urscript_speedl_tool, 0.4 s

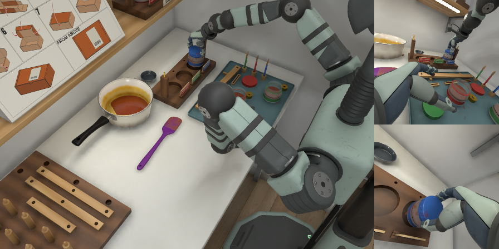R 68 873 1161, 2 100 2, -63 0 78, 56, tips 13 6 104, 19 75 105, 5 75 105, -8 36 47. L 184 880 860, 47 40 78, 85 1 -52, 81, tips 13 7 104, 20 -86 105, 5 -86 105, -9 -34 55. Base. Camera 971, 3 76 65, 100 -3 0

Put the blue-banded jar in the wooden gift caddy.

speedl(in_tool([0.005, -0.001, 0.002, 0.00, 0.00, 0.00]), a=5) # right
rq_move(125) # right
set_thumb([0.000, 0.000, 0.000]) # right
set_index([0.000, 0.000, 0.000]) # right
set_middle([0.000, 0.000, 0.000]) # right
set_ring([0.000, 0.000, 0.000]) # right
speedl(in_tool([0.000, 0.000, 0.000, 0.00, 0.00, 0.00]), a=5) # left
rq_move(0) # left
set_thumb([0.000, 0.000, 0.000]) # left
set_index([0.000, 0.000, 0.000]) # left
set_middle([0.000, 0.000, 0.000]) # left
set_ring([0.000, 0.000, 0.000]) # left
set_base([0.000, 0.000, 0.000])
